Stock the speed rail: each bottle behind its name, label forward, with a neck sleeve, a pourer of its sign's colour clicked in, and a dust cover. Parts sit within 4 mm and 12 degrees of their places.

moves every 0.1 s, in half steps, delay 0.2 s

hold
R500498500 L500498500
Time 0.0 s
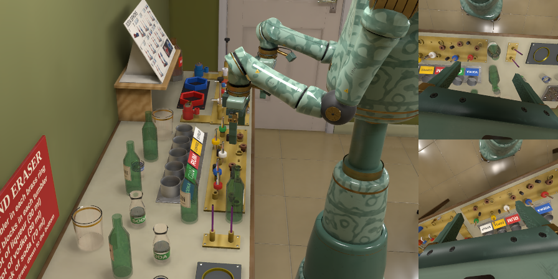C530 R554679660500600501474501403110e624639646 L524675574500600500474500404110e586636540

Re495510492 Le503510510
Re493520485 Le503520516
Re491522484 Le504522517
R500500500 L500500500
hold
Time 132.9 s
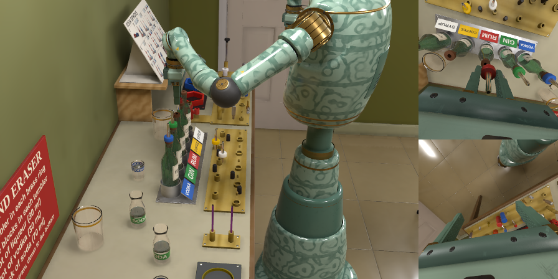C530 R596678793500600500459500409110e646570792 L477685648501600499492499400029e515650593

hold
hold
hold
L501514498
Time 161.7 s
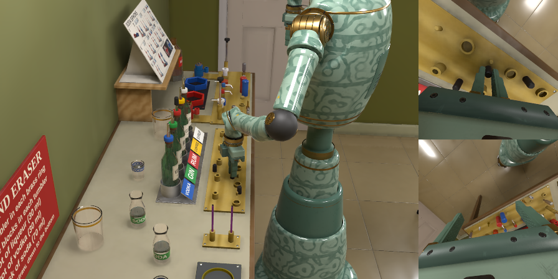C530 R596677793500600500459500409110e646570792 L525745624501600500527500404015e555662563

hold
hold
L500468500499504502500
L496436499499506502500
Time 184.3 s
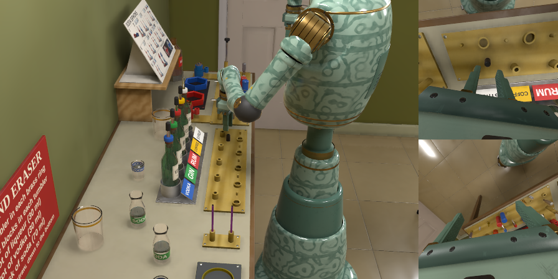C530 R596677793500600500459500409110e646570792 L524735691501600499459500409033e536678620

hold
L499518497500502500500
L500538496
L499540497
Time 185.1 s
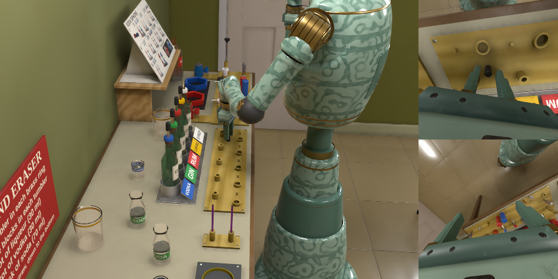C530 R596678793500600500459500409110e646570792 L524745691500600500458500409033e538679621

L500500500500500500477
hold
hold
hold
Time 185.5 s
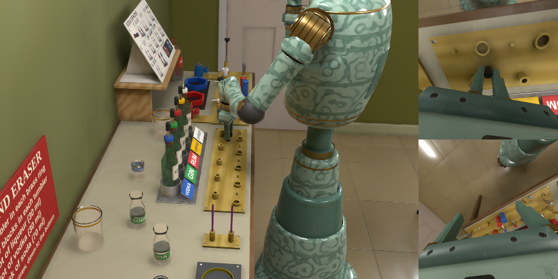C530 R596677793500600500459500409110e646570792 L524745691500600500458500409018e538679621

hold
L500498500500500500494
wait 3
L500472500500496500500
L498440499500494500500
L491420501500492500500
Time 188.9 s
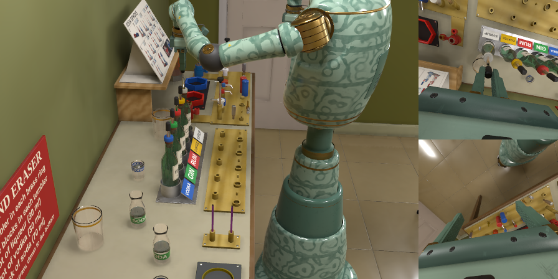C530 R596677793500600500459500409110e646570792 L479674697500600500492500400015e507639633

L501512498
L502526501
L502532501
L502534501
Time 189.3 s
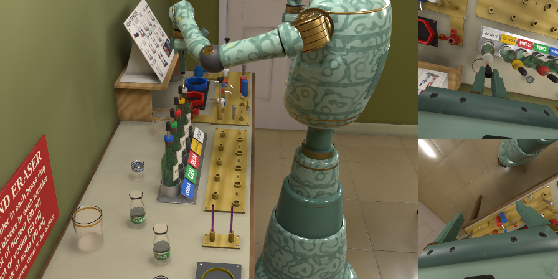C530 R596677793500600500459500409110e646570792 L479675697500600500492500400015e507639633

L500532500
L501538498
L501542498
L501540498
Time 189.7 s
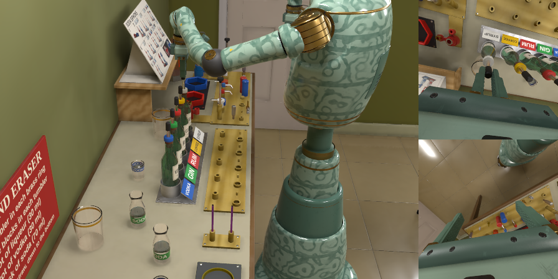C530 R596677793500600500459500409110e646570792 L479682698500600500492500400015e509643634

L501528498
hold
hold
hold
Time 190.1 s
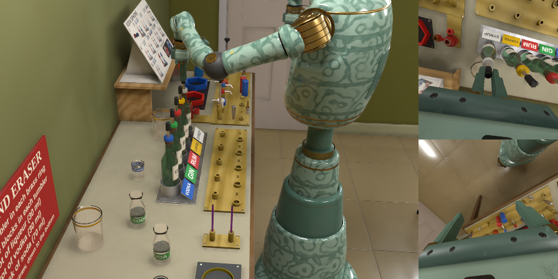C530 R596677793500600500459500409110e646571792 L479685698500600501492501400015e510646634

L501510498
L501502498501500498518
L501500498
hold
hold
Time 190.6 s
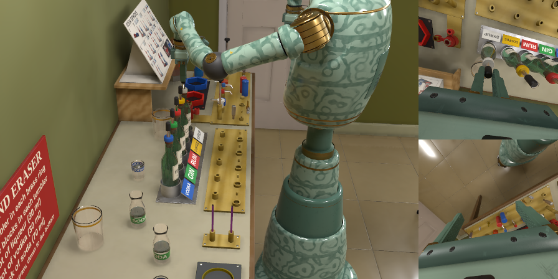C530 R596678793500600500459500409110e646571792 L479685697500600501492501400031e510646633

hold
hold
hold
hold
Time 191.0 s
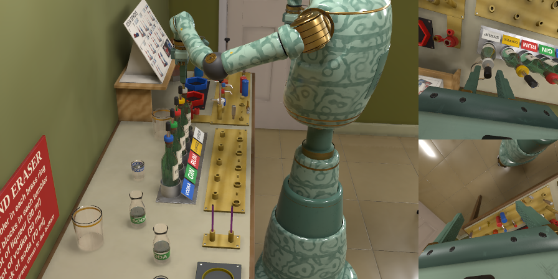C530 R596677793500600500459500409110e646570792 L480685697501600501492501400033e510646633

hold
L500498500
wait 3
L511470500500500500506e496490500
L524444498500500500515
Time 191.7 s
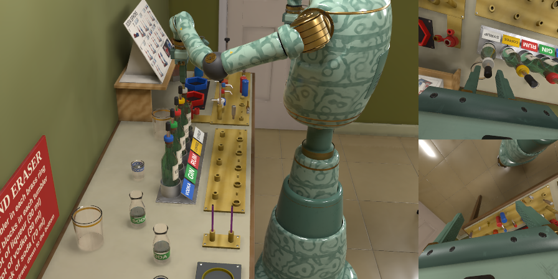C530 R596677793500600500459500409110e646570792 L479685697501600501492501400033e510645633

L553444494
L585460491498500499508
L602474491498500499500
L604482490500500500504
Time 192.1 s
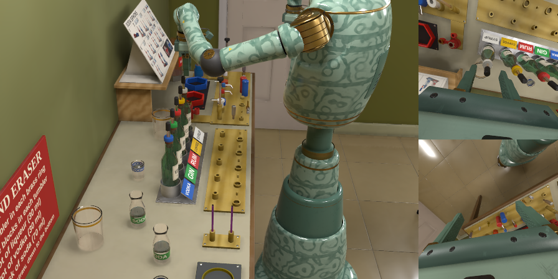C530 R596678793500600500459500409110e646570792 L485676697500600501492501400048e507641631

L586486492
L567490493499500497500
L538494495
hold
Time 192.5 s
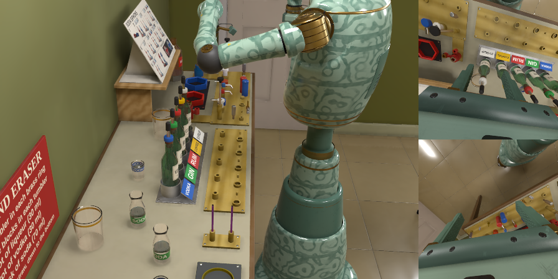C530 R596678793500600500459500409110e646570792 L504672695499600501492501400060e505636625

hold
hold
hold
hold
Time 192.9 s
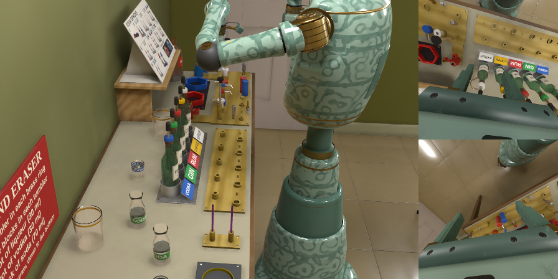C530 R596677793500600500459500409110e646570792 L511671695500600500492500400060e504635625

hold
hold
hold
hold
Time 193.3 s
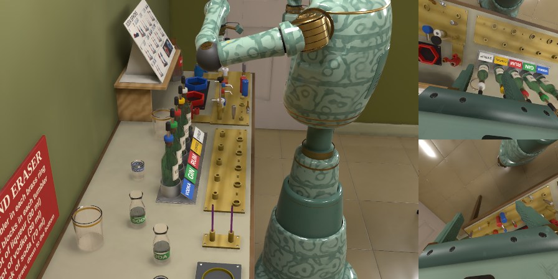C530 R596677793500600500459500409110e646570792 L511671695500600500492500400060e504635625

hold
hold
hold
hold
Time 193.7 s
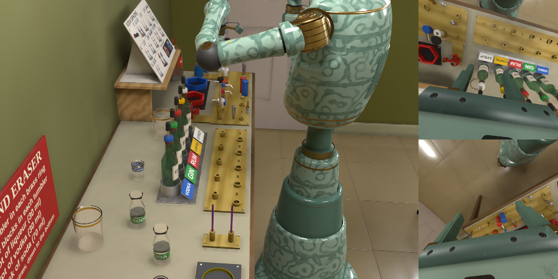C530 R596677793500600500459500409110e646570792 L511671695500600500492500400060e504635625

done
